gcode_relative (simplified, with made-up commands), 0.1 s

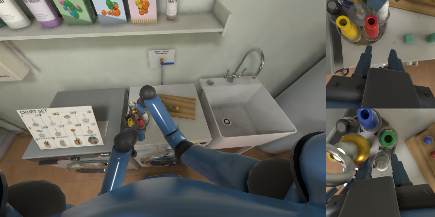R 531 84 163, 18 23 -96, 80 -60 1, 42. L 403 98 167, 57 -14 -81, -25 -97 0, 36. Base. Camera 102 -6 813, 56 -5 -83, -8 -100 0

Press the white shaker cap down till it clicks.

T1 G91 G1 X0.5 Y0.7 Z1.3
